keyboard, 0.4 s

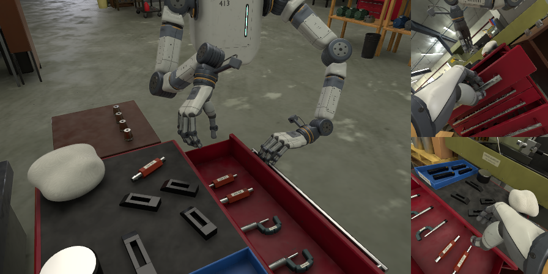R -7 417 643, 25 94 -24, -71 0 -71, 42, tips 15 18 124, 21 75 125, 4 75 125, -13 76 122, -27 78 109. L 188 582 762, -60 74 -31, 67 67 32, 9, tips 17 -40 124, 24 -63 125, 4 -64 125, -11 -65 121, -27 -60 109. Camera 626, -1 54 84, 100 2 0

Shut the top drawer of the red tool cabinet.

R> a41 r6 s20 q5 x1 L> a82 s40 x9
